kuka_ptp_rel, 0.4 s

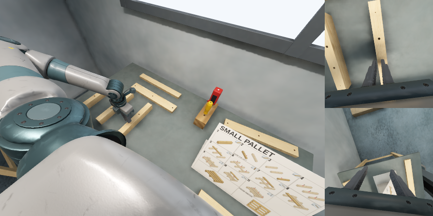R joints 109 89 -108 117 -89 91 -39, 422 -544 277, 0 0 -100, -91 40 0, 76. L joints 71 89 -113 134 58 -61 54, 295 449 71, 0 0 -100, 0 -100 0, 16. Torso joints 773. Base. Head 37 54. Camera 108 41 730, 47 36 -81, 61 -80 0

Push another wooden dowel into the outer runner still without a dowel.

R: PTP_REL {A1 -0.02, A2 0.35, A3 -0.03, A4 0.06, A5 -0.08, A6 -0.10, A7 -0.28}
L: PTP_REL {A1 3.69, A2 -3.78, A3 5.71, A4 5.42, A5 5.69, A6 -8.84, A7 5.39}
L: GRIP(16.3)
